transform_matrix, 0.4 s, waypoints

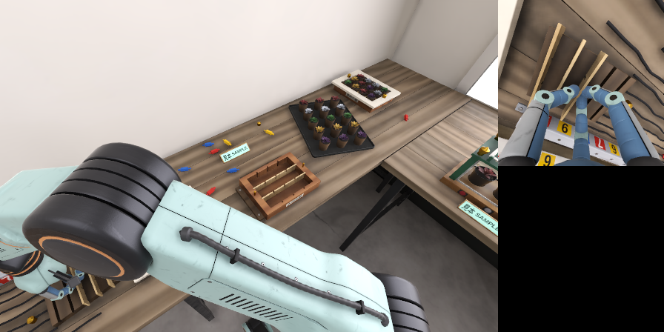R 383 464 37, -1 0 -100, -16 99 0, 1, tips 0 -11 147, 6 4 146, -6 4 146. Base. Camera 39 171 657, 53 -33 -78, -52 -85 0
matrix: -0.987 -0.160 -0.006 0.383 -0.160 0.987 0.000 0.464 0.006 0.001 -1.000 0.037; gripper: 0.001; thumb: 0.000 -0.011 0.147; index: 0.006 0.004 0.146; middle: -0.006 0.004 0.146
base: 0.000 0.000 0.000

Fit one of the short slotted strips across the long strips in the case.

matrix: -0.987 -0.160 -0.006 0.383 -0.160 0.987 0.000 0.464 0.006 0.001 -1.000 0.049; gripper: 0.021; thumb: 0.000 0.012 0.132; index: -0.019 -0.012 0.125; middle: 0.018 -0.011 0.125
